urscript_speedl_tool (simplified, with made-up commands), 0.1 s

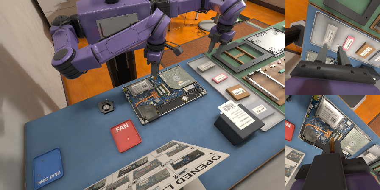R 36 449 485, -1 100 0, 29 0 96, 16. L 345 468 635, 0 100 0, 64 0 -77, 34. Base. Camera 1390, -3 78 62, 100 4 0

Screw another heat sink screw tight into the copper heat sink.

right: speedl(in_tool([0.009, 0.005, 0.018, 0.07, 0.04, -1.91]), a=5)
right: rq_move(254)
left: speedl(in_tool([0.000, 0.000, 0.000, 0.00, 0.00, 0.00]), a=5)
left: rq_move(162)
set_base([0.000, 0.000, 0.00])
